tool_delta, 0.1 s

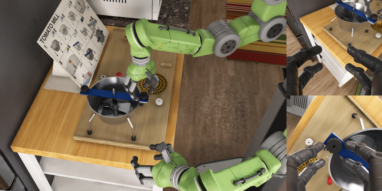R -5 826 732, 0 100 0, -85 0 -53, 36, tips 18 -26 147, 18 27 147, -18 26 147, -18 -26 147. L 13 781 438, -51 58 64, 78 0 62, 44, tips 18 30 146, 18 -30 146, -18 -30 146, -18 30 146. Base. Camera 1003, 0 76 65, 100 0 0

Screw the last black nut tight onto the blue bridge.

R503509500500501444499t500501500i500501500m500500500r500500500 L500500500500500500501t500501500i500500501m500500501r500500501 B500500500
